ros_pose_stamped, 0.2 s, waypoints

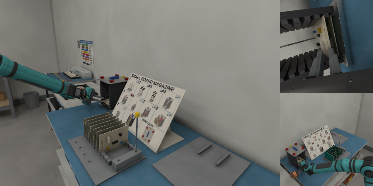R 874 39 59, 87 -28 -40, -40 5 -91, 12. Base. Camera 268 -825 463, 72 61 -32, 66 -75 4
pose: {position: {x: 0.8744, y: 0.0392, z: 0.0591}, orientation: {x: -0.516, y: 0.658, z: -0.454, w: 0.306}}
gripper: {position: 0.0124}
base: {forward: 0.0000, left: 0.0000, turn_left: 0.000}

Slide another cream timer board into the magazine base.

pose: {position: {x: 0.8842, y: 0.0380, z: 0.0590}, orientation: {x: -0.516, y: 0.658, z: -0.455, w: 0.306}}
gripper: {position: 0.0125}
base: {forward: -0.0001, left: 0.0001, turn_left: 0.000}
